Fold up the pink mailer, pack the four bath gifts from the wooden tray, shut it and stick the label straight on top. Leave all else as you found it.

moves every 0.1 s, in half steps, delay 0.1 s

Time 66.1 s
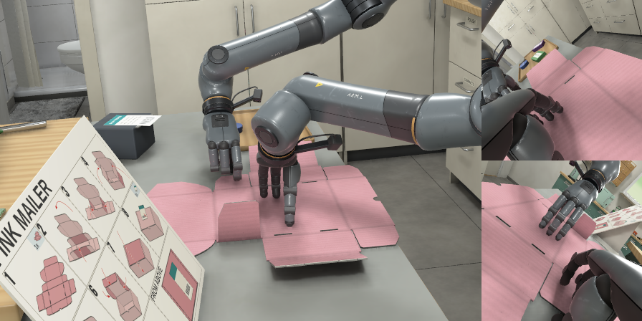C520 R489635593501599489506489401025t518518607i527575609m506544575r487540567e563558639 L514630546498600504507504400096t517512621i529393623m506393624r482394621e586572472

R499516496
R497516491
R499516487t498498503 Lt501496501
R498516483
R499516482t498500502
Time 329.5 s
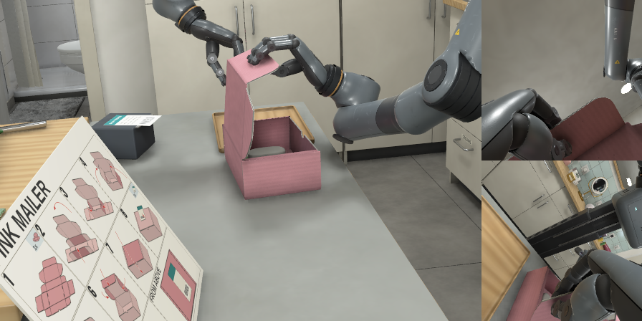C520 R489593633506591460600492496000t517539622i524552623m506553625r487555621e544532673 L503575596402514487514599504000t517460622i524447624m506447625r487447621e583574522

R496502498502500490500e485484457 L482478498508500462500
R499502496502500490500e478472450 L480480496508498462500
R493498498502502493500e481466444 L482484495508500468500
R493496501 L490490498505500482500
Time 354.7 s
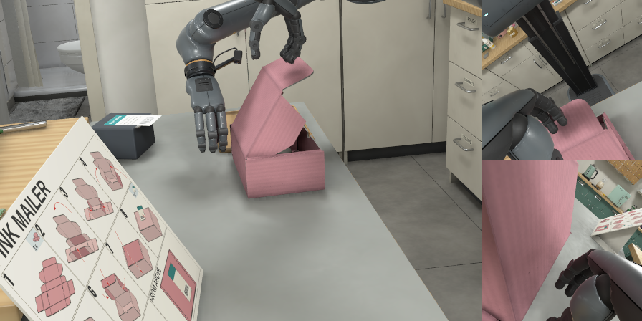C520 R482619606500600500515500401040t517519624i526575625m506575624r485575621e549546670 L514570585480598494406479472050t517487623i527420624m506420624r484420621e548526513

R514502503 L508514500
R513502502 L508512500
R511502500500502500500 L507512499
R508502500 L504508499
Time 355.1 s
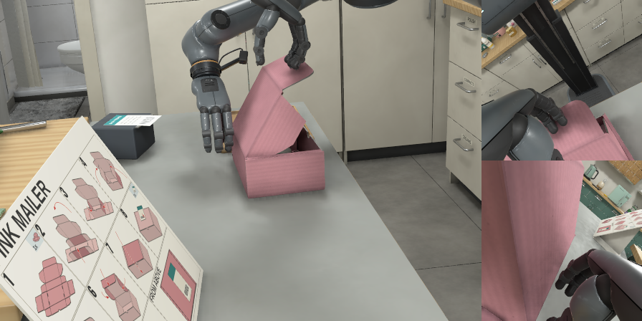C520 R485620606500600500515500401040t517519624i526575625m506575624r485575621e551547673 L516572585480598494406479472050t517487623i527420624m506420624r484420621e549527512

hold
hold
hold
hold
L510510502498502504500
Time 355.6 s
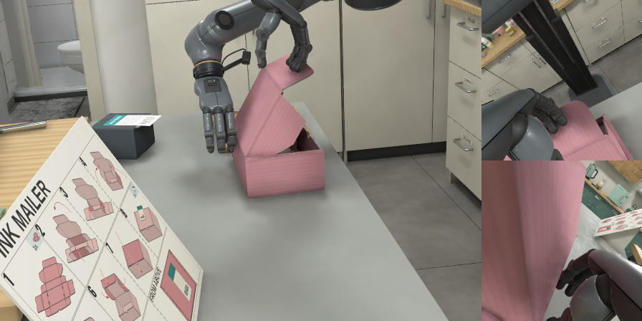C520 R486620607500600500514500401040t517519624i526575625m506575624r485575621e552547674 L517574585480598494407479471050t517487623i527420624m506420624r484420621e549528512

L520520504497502511500
L523524504497500517500
L523526504495500521500i500499501
L523528504494500522500
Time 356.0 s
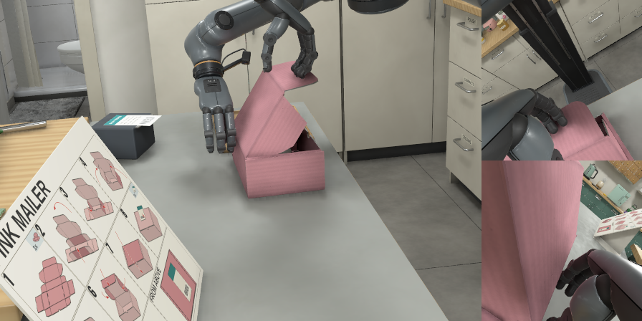C520 R486620607500600500514500401040t517519624i526575625m506575624r485575621e552547674 L519577586473596492408471473050t517487623i527421624m506420624r484420621e550529510

L520530504494500522500
L515532505494500522500
L511532503495500521500
L507532502495500518500
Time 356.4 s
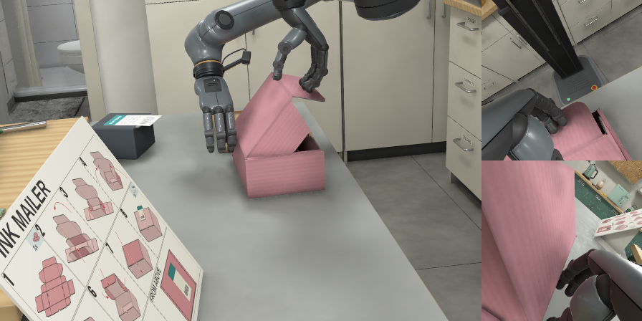C520 R486620607500600500514500401040t517519624i526575625m506575624r485575621e552547674 L523583587457589487415455474050t517487623i527420625m506420624r484420621e552531508

L501534499495500513500
L497536500497500508500m500499501
L492536500498500507500
L485532498500500503500
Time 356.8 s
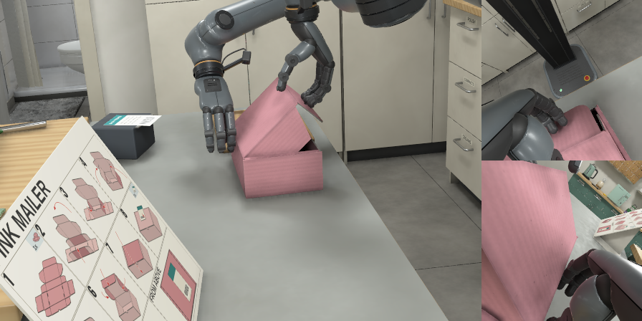C520 R486620607500600500514500401040t517519624i526575625m506575624r485575621e552547674 L524590587448584485420446476050t517487623i527420625m506420624r484420621e553534508

L480530496m500499501
Ri500501500 L477530496500500497500
L476528495502500496500
L485516495m500501501
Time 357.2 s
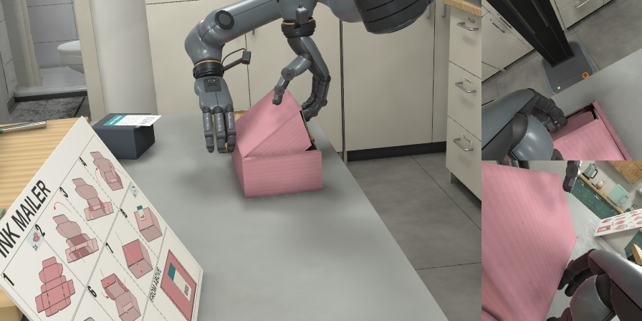C520 R486620607500600500514500401040t517519624i526574625m506575624r485575621e552547674 L521597587448584485419446476051t517487623i527420625m506418625r484419620e553536509

Lm500502500
L496502498499498501500r500502501
Lm500502500
Lm500502500
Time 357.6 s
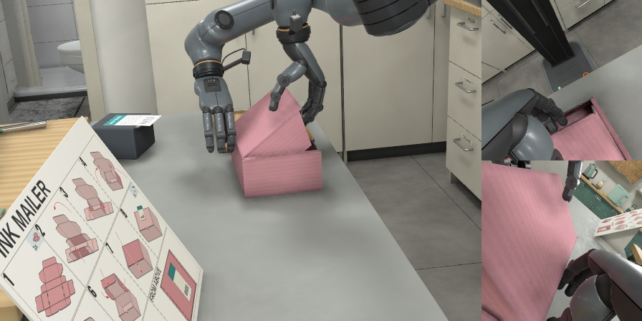C520 R486620607500600500514500401040t517519624i526575624m506575624r485575621e552547674 L520599586449585486419447476051t517487623i527420625m506419625r484419621e553537509

L494500497m500502500
Ri500501501
L494502497500500497500r500502500
L493508496502500487500
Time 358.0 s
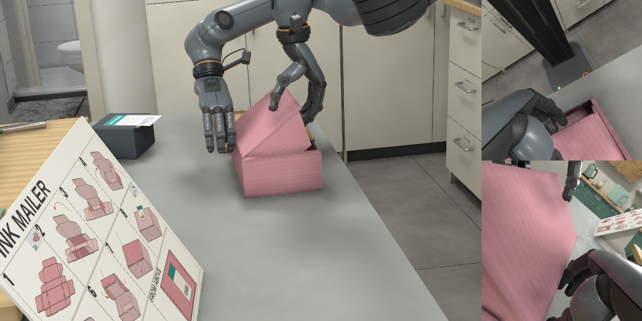C520 R486620607500600500514500401040t517519624i526575625m506575624r485575621e552547674 L520599586449585486419447476051t517487623i527420625m506419625r484419621e553537509

L492514494506500478500
L492518494508500473500
Ri500500499 L493518496507500472500m500501499
L500516497505500482500
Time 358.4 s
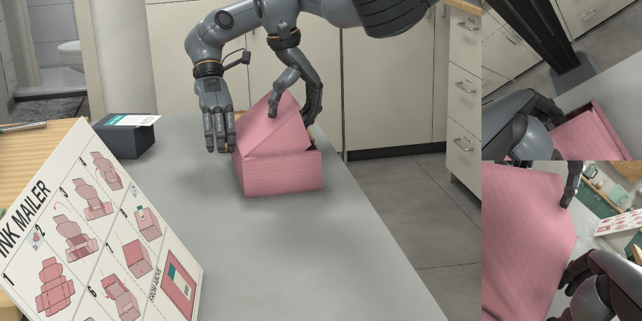C520 R486620606500600500514500401040t517519624i526575625m506575624r485575621e552547674 L520601586461592490412460475050t517487623i527420625m506420625r484420621e553538510

L507516499502500493500
L513516499
L514516500i500501499m500501500r500501500
L514516503502498493500t501491500i500503499
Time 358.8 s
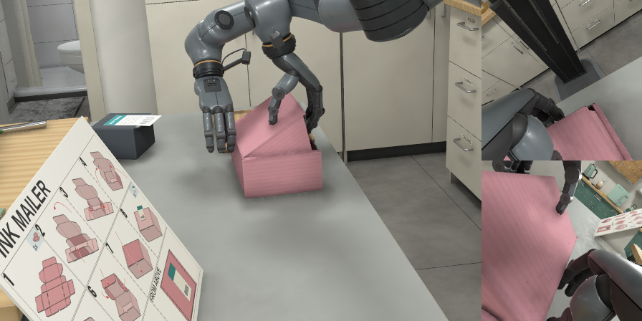C520 R486620607500600500514500401040t517519624i526575624m506575624r485575621e552547674 L521604586468594492409467474055t516491623i527420625m506420624r484419621e554539511

L512514508503498489500t502489500i500504500
L511514515503500483500i500503500r500501499
L509514519505500479500
L509514516508500476500t500491500m500502500
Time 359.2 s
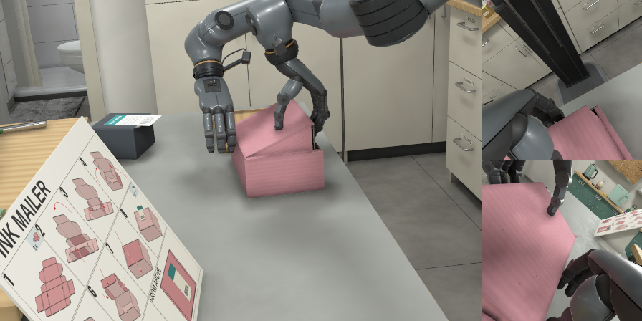C520 R486620606500600500514500401040t517519624i526575624m506575624r485575621e552547674 L524607587474596493407473474053t517491624i526422625m506419625r484418621e554541512

L511514512508500473500r500501500
L511514506508500473500t500490500m500503500
L511512503507500475500t500489499i500503500m500503499r500501500
L510512502505500479500t500499500i500497500m500499500r500501500
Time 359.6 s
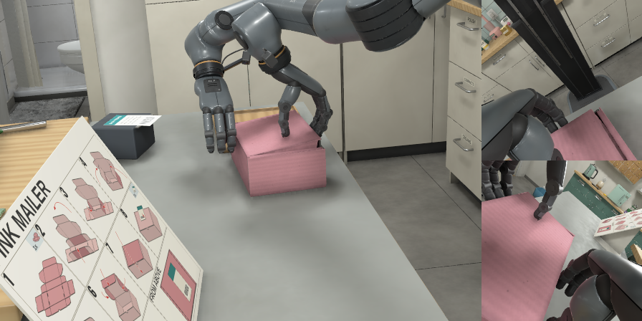C520 R486620606500600500514500401040t517519624i526575624m506575624r485575621e552547674 L526609590491600497404491473048t517487624i526423624m506421625r484419621e554544517

L506510503506500483500t500503500
hold
Lt500504500
Lt499503500
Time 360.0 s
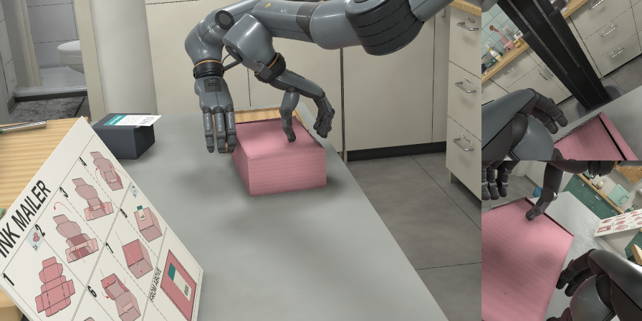C520 R486620607500600500514500401040t517519624i526575624m506575624r485575621e552547674 L528611590502600501404502473048t517485623i526421624m506420625r484419621e554545519

Lt499503500
Rt500503500i500498500m500498500r500497500 L500506500t499503500
Rt500505500i500496500m500496500r500495500 L499508499
Rt500505500m500496500r500495500 L499508499500500497500
Rt500504500i500496500m500496500r500496500 L499504499
Rt500503500i500496500m500496500 L499494499t499503501
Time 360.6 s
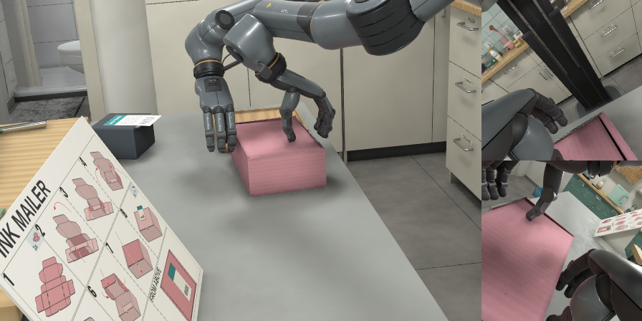C520 R486620607500600500514500401033t517522624i526572624m506572624r485571621e552547674 L528611590502600500404502473049t517486623i527421624m506420625r484419621e554545519

Rt500507499m500498500 L497474500
Rt500501500i500499500m500499500e493490501 L499458501501498499500t500500501
Rt500506499i500497500m500499500e484474504 L500468500t500498500
R501498499500500500500t500498500i500499500e479458503 L501488499
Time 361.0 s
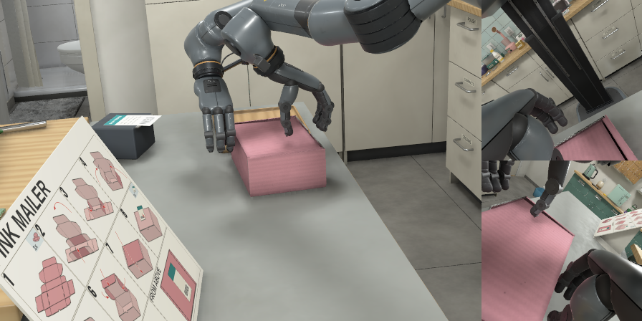C520 R486620606500600500514500401024t517528623i525569624m506569624r485569621e551546675 L528606590503600501404503472052t516489624i527420624m506420625r484419621e553544518

R501500499e474450502
Ri500501500e475450499
Re478456494
R500500500e478458488
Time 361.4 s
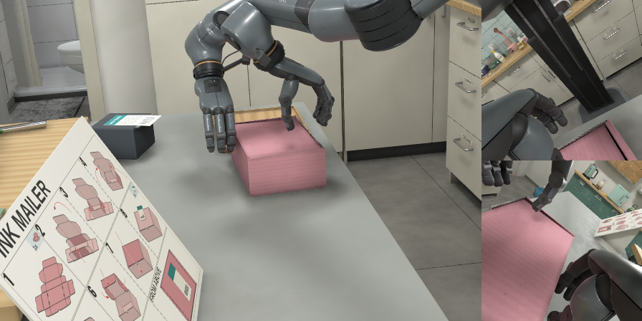C520 R486620606500600500514500401025t517526623i525568624m506568624r485569621e546536675 L528605590503600501404503472050t516487624i527420624m506420625r484419621e553544517

Re481458485
R500494503e482462487 L496494496500494500500
R496480504501498499500e490472495 L482476481500478500500
R490464507e496476504 L470464465499462501500e510480452
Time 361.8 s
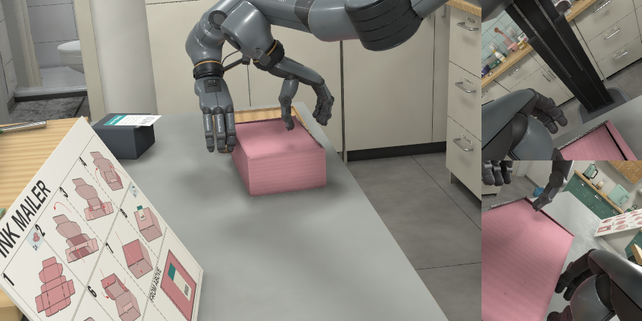C520 R486619607500600500514500401026t517526623i525568624m506568624r485569621e542527673 L528604590503600501405503470050t516487624i527420624m506420625r484419621e553543517

R484446512499502499500e499470517 L462466453499450501500e518478443
R475438523496512501500e505466528 L458472449500444503500e525482441
R469444540493530501500e511468544 L458478449500442503500
R463450551489546500500e521464554 L459480453499444501500
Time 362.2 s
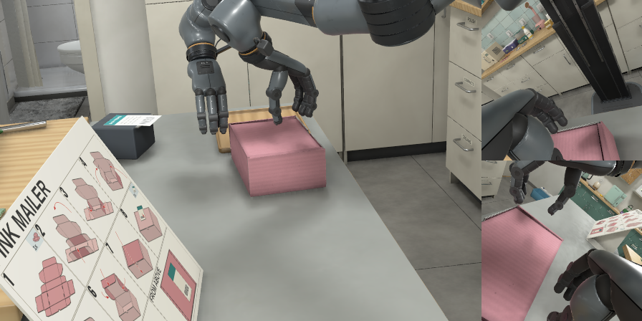C520 R482609610500600499511499401026t517526623i525568624m506568624r485569621e542520676 L520597581501600501421501439050t516487624i527420624m506420625r484419621e557539505

R463460554487552501500 L460486458499444501500
R464470550486552505500 L460490460499444501500
R470482541483550508500 L463494463499444501500
R473488539481548512500 L464498468500444503500
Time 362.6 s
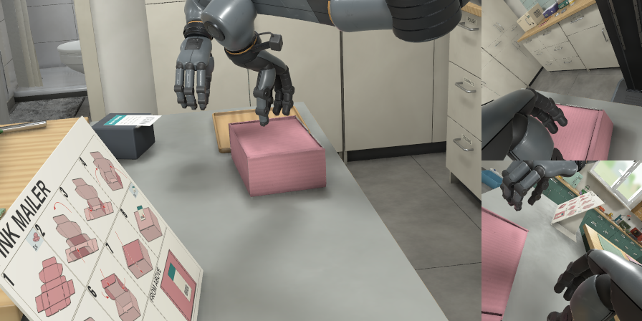C520 R474600620496599490474489404026t517526623i525568624m506568624r485569621e547513688 L511594571501600500455500411050t516487624i527420624m506420625r484419621e563537495

R476494536483548514500 L464500473501444501500
R479500533481548515500 L465502478501444501500
R479502530481548515500 L467504476500446503500
R479504528482548516500e489456483 L472504479499454501500
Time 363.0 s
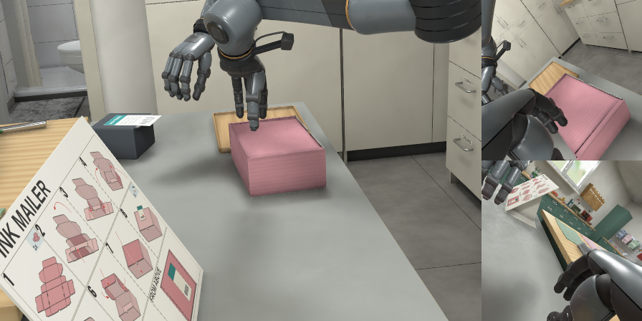C520 R468598628480596480443472422026t517526623i525568624m506568624r485569621e552509695 L502593565500600500497500400050t516487624i527420624m506420625r484419621e569536489

R478504526484548518500e485470478 L485502490500474500500e508494488
R479508528487550518500
R478508523488550519500 L500498500
R480512519491550519500
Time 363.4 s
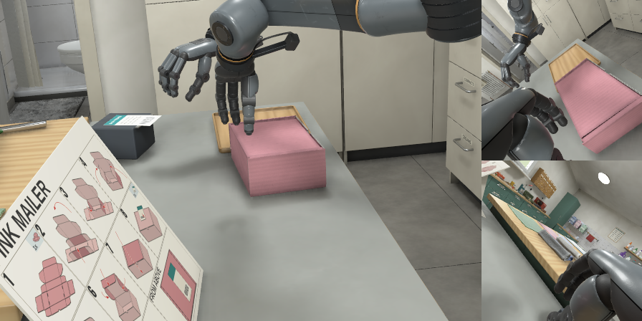C520 R462598634460589479424455452026t517526623i525568624m506568624r485569621e549502691 L499594562500600500519500402050t516487624i527420624m506420625r484419621e571536487

R481516515492550518500e488540484
R483518502495546518500e505578509 L500500500
R486516500498536515500e526608528
R487510509500530511500e526584522
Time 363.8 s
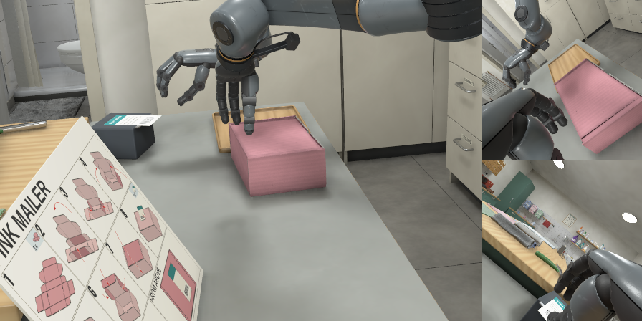C520 R457601637442581491420441485026t517526623i525568624m506568624r485569621e548512689 L499594562500600500518500402050t516487624i527420624m506420625r484419621e571535486

R488508511500526511500
R489510502498526513500
R483516497498536515500e490556457
R483518499498540515500e495568453
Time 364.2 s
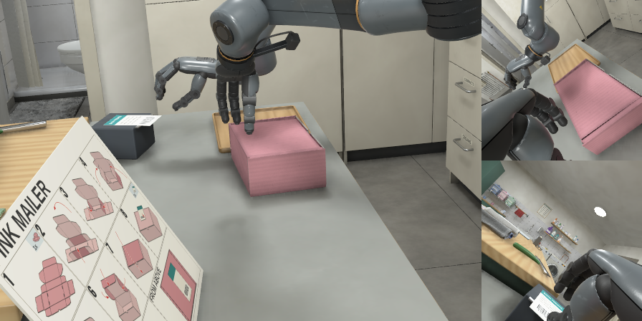C520 R455603639434575504425434503026t517526623i525568624m506568624r485569621e550526689 L499594562500600500518499402050t516487624i527420624m506420625r484419621e571535487

R493512501500524508500e501546472
hold
hold
hold
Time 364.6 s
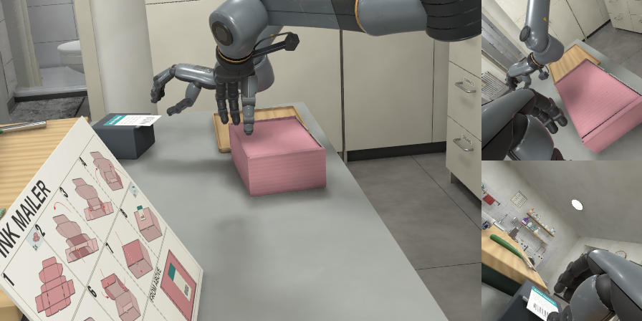C520 R452605640431571516431429517026t517526623i525568624m506568624r485569621e550535683 L499594562500600500518500402050t516487624i527420624m506420625r484419621e571535487

R499500499500500500500
hold
hold
L500500500
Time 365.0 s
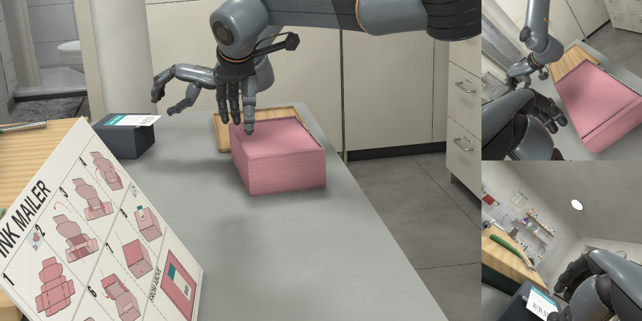C520 R452606640431571516431429517026t517526623i525568624m506568624r485569621e550535683 L499594562500600500518500402050t516487624i527420624m506420625r484419621e571535487

hold
hold
R497516500e504516496
R492532500e509534489
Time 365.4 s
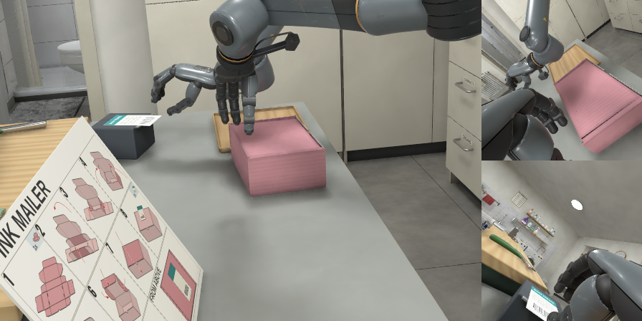C520 R452605640431571516431429517026t517526623i525568624m506568624r485569621e550535683 L499594562500600500518500402050t516487624i527420624m506420625r484419621e571535487

R487534501e513544485
R484528504e513538485 L500500500
R483518505e506526486
R480506505e503518489
